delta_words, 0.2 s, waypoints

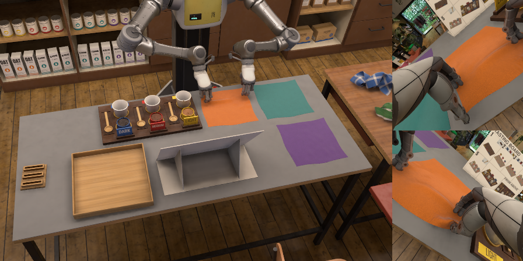R 97 1394 1505, 1 100 -2, 32 -2 -95, 29, tips 15 27 134, 25 73 135, 7 72 135, -11 44 71. L 301 1388 1550, -1 100 -1, -15 1 99, 61, tips 8 15 131, 25 -63 136, 7 -63 135, -11 -44 72. Base. Camera 2231, 3 74 67, 100 -3 0

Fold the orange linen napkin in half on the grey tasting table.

R down 1 tipaway 0 open 1t500499501i500500500m500500500r500500499 L right 0 tipaway 0 close 6t502487502i500494500m500494499r500500500 B500501500
